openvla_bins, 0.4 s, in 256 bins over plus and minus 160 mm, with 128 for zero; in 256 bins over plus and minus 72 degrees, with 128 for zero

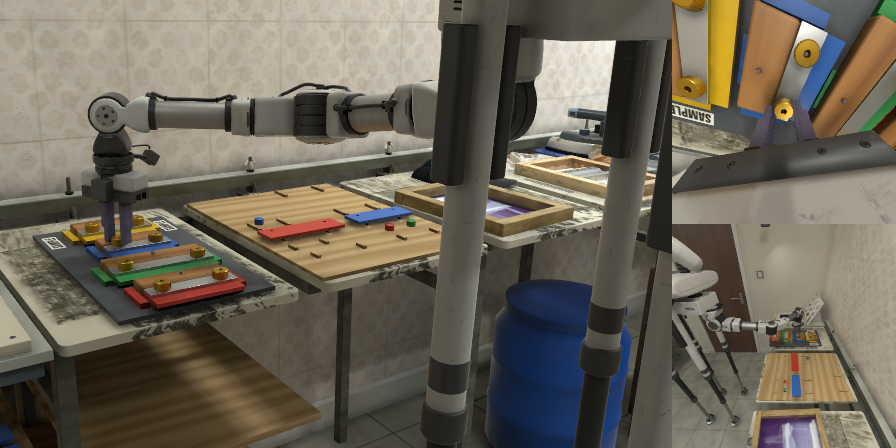R -396 22 1356, -3 96 29, 93 13 -35, 25. Base. Camera 478, 3 -96 -29

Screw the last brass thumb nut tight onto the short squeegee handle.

128 128 128 126 196 149 93 128 128 128
